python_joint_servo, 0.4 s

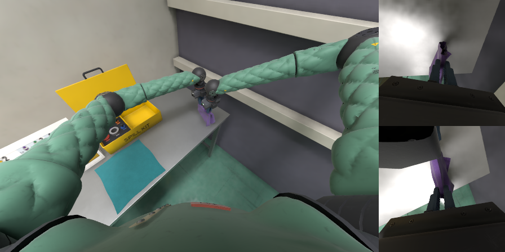R joints 98 41 -124 110 -104 60 -133, 737 -200 133, 14 -3 -99, 43 -90 9, 11. L joints 70 11 -82 76 -104 83 90, 824 -158 133, -7 -13 -99, 45 -89 9, 10. Torso joints 803. Base. Head -5 52. Camera 143 -14 754, 61 -5 -79, -9 -100 0
right.servo_j([1.715, 0.722, -2.169, 1.917, -1.820, 1.041, -2.325])
right.gripper.move(0.011)
left.servo_j([1.218, 0.189, -1.432, 1.331, -1.815, 1.456, 1.571])
left.gripper.move(0.010)
torso.move(0.803)
base.move(0.000, 0.000, 0.000)
head.move(-0.090, 0.904)

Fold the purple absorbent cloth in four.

right.servo_j([1.639, 0.550, -2.209, 1.933, -2.011, 1.127, -2.045])
right.gripper.move(0.006)
left.servo_j([1.104, 0.368, -1.424, 1.520, -1.895, 1.275, 1.568])
left.gripper.move(0.005)
base.move(0.000, 0.000, -0.001)
